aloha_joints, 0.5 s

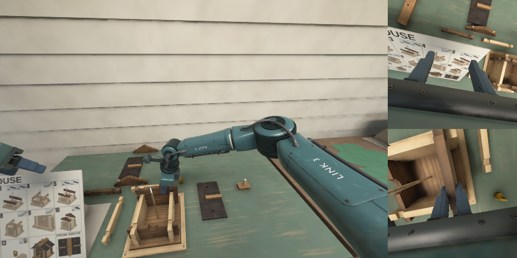R joints 92 5 -113 77 -76 54 -22, 476 73 122, 0 26 -97, 100 -2 0, 13. L joints 105 91 -88 117 -94 80 26, 428 423 328, 47 -1 -88, -2 -100 0, 63. Torso joints 500. Base. Head -7 30. Camera 119 -11 603, 86 -10 -49, -12 -99 0
[1.839, 1.585, -1.539, 2.042, -1.647, 1.400, 0.449, 0.57, 1.612, 0.087, -1.971, 1.341, -1.328, 0.950, -0.379, 0.12, 0.500, 0.000, 0.000, 0.000, -0.119, 0.518]

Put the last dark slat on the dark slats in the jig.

[1.838, 1.585, -1.539, 2.042, -1.647, 1.400, 0.449, 0.57, 1.605, 0.077, -1.977, 1.330, -1.333, 0.951, -0.378, 0.00, 0.500, 0.000, 0.000, 0.000, -0.119, 0.518]
